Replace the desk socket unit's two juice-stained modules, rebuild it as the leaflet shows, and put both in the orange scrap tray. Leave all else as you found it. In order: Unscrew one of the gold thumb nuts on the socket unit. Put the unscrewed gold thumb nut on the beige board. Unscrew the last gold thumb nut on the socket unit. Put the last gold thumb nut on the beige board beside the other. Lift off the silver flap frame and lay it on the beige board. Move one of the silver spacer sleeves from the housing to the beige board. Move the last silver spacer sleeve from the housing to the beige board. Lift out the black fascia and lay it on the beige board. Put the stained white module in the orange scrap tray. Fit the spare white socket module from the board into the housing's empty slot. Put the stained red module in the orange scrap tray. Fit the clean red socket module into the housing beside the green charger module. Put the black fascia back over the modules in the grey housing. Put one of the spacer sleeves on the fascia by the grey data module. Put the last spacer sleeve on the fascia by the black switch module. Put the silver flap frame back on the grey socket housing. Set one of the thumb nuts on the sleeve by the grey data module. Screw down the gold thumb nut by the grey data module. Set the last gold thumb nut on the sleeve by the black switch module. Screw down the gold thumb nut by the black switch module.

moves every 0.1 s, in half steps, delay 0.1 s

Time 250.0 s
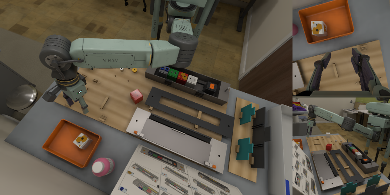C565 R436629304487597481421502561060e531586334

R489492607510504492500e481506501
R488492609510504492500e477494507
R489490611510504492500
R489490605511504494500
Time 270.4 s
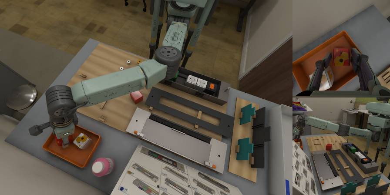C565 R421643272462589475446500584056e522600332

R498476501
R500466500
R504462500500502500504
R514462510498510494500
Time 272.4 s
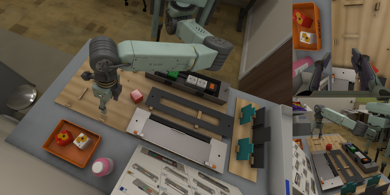C565 R468626303486599490539515591060e560588333

R565492542503536486500
R563494542504538488500
R563500542506538487500
R562508540506538487500e544498515
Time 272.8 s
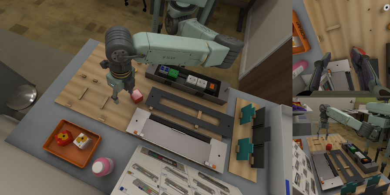C565 R481625312492600495563509577060e570588336

R559516537507536489500e542500516
R546522532505530492500
R529524521506522493500
R514522510
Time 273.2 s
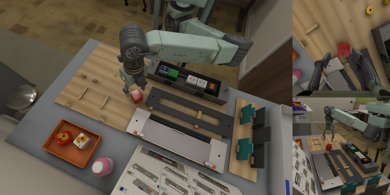C565 R492628319498600499580502560060e578589338

R505518502501504497500
R501510502
R500504500
R500502500
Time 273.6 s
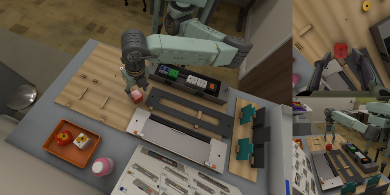C565 R494631320500600500582500557060e580591338

hold
hold
hold
R500506500
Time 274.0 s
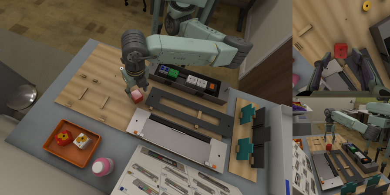C565 R494632320500600500582500557060e580591338

R499512498500502500500
R499522498
R499530498500504500500
R499536498
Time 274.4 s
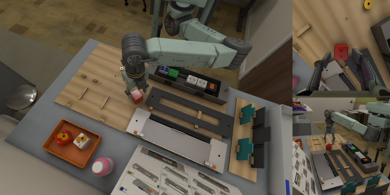C565 R493635320500600500582500557060e580592338

R500534500
R500528500
R500518500
R500508500
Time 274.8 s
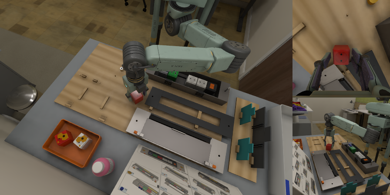C565 R493641319500600500583500556060e581596337

hold
R500500500
R500500500500500500480
hold
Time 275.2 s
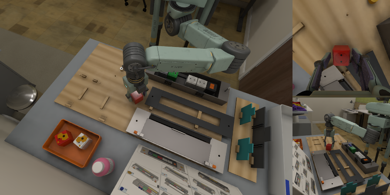C565 R493642319500600500583500556060e581596337

hold
hold
hold
hold
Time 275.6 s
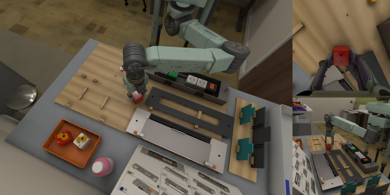C565 R493642319500600500583500556044e581596337

hold
R500500500500500500495
hold
hold
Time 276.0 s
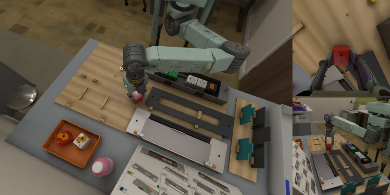C565 R493642319500600500583500556044e581596337

hold
hold
R500492500
R503482501500498500500
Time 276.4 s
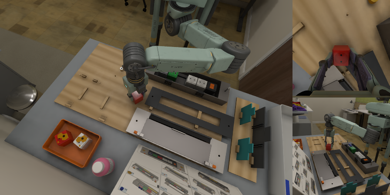C565 R493642319500600500583500556044e581596337

R514464508500492500500
R531450514500484500500
R557452525500478500500
R580460536502474499500
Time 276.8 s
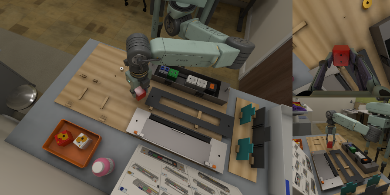C565 R498634322500600499578501562044e583593339

R591466542502474499500
R596466545502474499500
R598472544502474499500
R598480544502474499500
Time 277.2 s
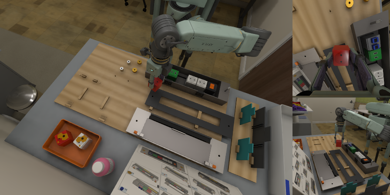C565 R517626330499600499565501576044e600590351

R601490547502472499500e580504587
R601498545502472499500e579486611
R598502544502474499500e569490613
R588504541502476499500e556508596
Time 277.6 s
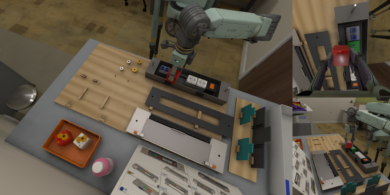C565 R540625341499600499547501588044e620589376

R565508531502482499500e540516571
R539510517502490499500e520498552
R518508508501494497500e507482536
R507502502e500478523
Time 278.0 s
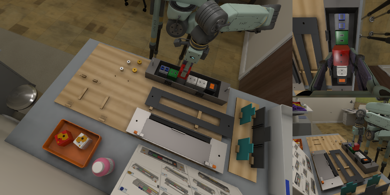C565 R549626345500600500539500592044e626591386

Re498486511
hold
hold
hold
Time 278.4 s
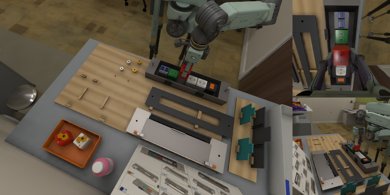C565 R550626345500600500538500592044e626588389

R500508500
R500518500
R500528500
R500534500
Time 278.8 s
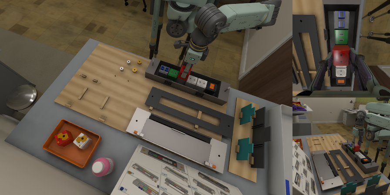C565 R550629345500600500538500592044e626588389

R500536500
R500536500
R500530500
R500524500
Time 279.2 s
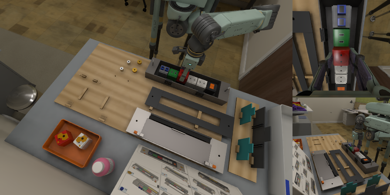C565 R550637345500600500538500592044e627593389

R500518500
R500514500
R500512500
R500510500
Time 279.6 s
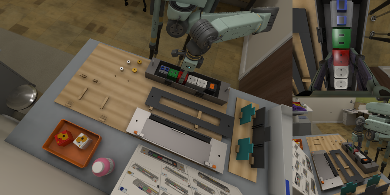C565 R550640345500600500538500592044e628594389

R500506500
hold
hold
R500500500
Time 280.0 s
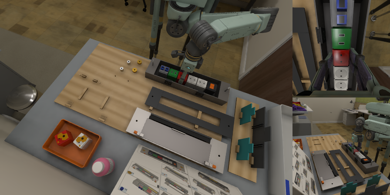C565 R550641345500600500538500592044e628594389

hold
hold
hold
R500500500500500500512
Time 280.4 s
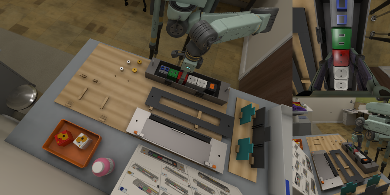C565 R550641345500600500538500592044e628594389

hold
hold
hold
hold
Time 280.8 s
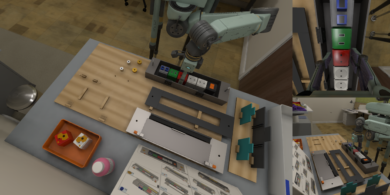C565 R550641345500600500538500592056e628594389

hold
hold
hold
R500492500
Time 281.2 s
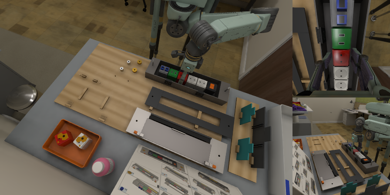C565 R550641345500600500538500592056e628594389

R501482502
R501472502
R500468496500500500540
R503462473500500500540
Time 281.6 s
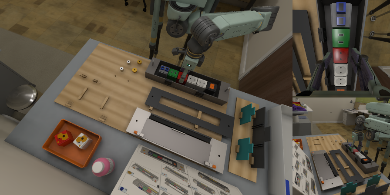C565 R550637346500600500538500592056e628593389

R505464451500500500540
R509478433500500500540
R509490424500500500540
R511502421500500500534
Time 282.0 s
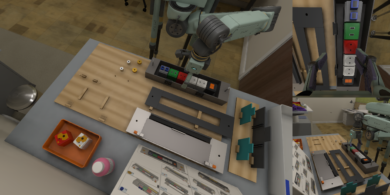C565 R551631335500600500538500592084e625591384

R511510417
R509516417
R510520419
R509526424
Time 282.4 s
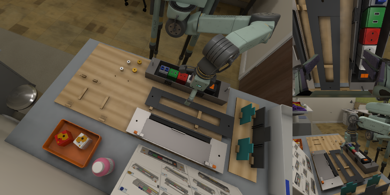C565 R553633318500600501539499592114e621592375

R509532428
R505540447
R503542469
R501534487
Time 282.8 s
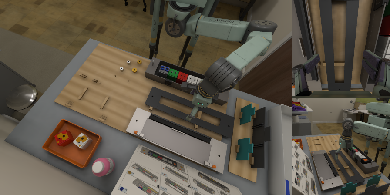C565 R555640305500600501538499592114e618596367

R500524496
R502512499
hold
hold
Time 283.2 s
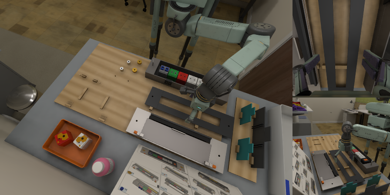C565 R555644303500600500538500592114e618598367

hold
hold
R500510500
R498518501
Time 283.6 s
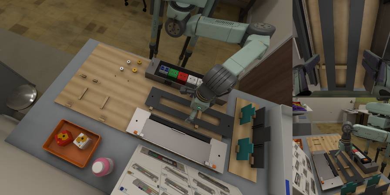C565 R555644304500600500538500592114e618598367

R500522500
R500520500
R500514500
hold
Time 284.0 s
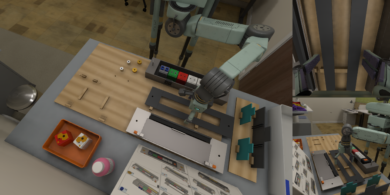C565 R555648304500600500539500592114e619600367

hold
R500500500500502500486
hold
R500500500500500500500
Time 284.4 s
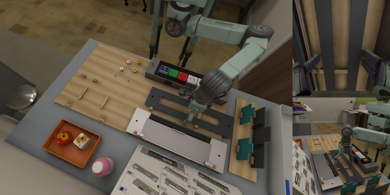C565 R555649304500600500539500592110e619601367

hold
hold
hold
R500500500500500500495
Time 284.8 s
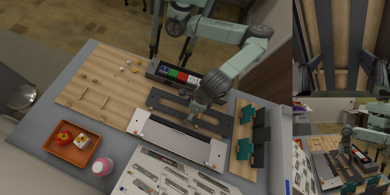C565 R555649304500600500539500592103e619601367

hold
hold
hold
hold
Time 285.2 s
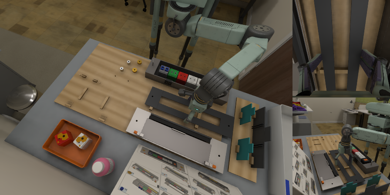C565 R555649304500600500539500592103e619601367

R500492500
R501480502
R501458508
R500438517
